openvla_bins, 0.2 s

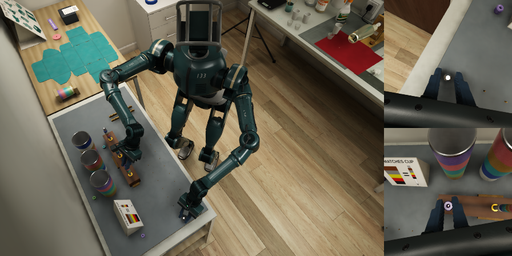R -315 177 1216, -33 78 53, -75 -56 36, 16. L -38 424 1211, -33 78 53, -75 -56 35, 26. Base. Camera 1287, -1 -54 -84

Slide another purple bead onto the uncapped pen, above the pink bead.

128 133 135 128 128 128 0 128 130 131 128 128 128 60 128 128 128
